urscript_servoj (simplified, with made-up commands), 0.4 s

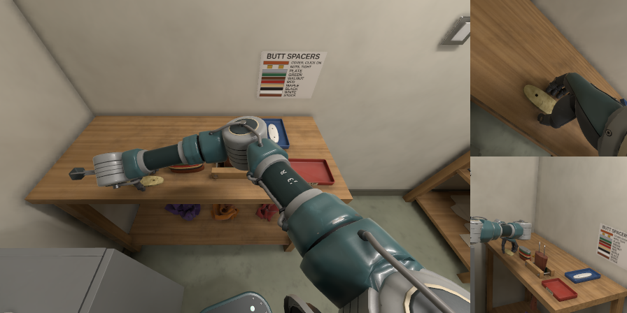R joints 81 -2 -98 79 -136 82 -83, 575 180 835, 1 2 -100, 99 -16 1, 53, tips 15 13 124, 21 80 126, 4 81 125, -13 80 121, -27 79 109. Torso joints 645. Base. Head -18 48. Camera 138 -16 1365, 63 -21 -75, -30 -95 1
servoj([1.4071, -0.0262, -1.7108, 1.3789, -2.3741, 1.4350, -1.4414])
rq_move(115)
set_thumb([0.015, 0.013, 0.124])
set_index([0.021, 0.080, 0.126])
set_middle([0.004, 0.081, 0.125])
set_ring([-0.013, 0.080, 0.121])
set_little([-0.027, 0.079, 0.109])
set_torso([0.645])
set_base([0.000, 0.000, 0.0000])
set_head([-0.3075, 0.8376])

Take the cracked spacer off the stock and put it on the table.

servoj([1.4125, -0.0106, -1.6251, 1.4122, -2.3809, 1.5062, -1.4910])
rq_move(137)
set_thumb([0.016, 0.023, 0.123])
set_index([0.021, 0.075, 0.125])
set_middle([0.004, 0.080, 0.125])
set_ring([-0.013, 0.079, 0.121])
set_little([-0.027, 0.081, 0.109])
set_torso([0.644])
set_base([0.000, 0.000, -0.0002])
set_head([-0.3058, 0.8370])
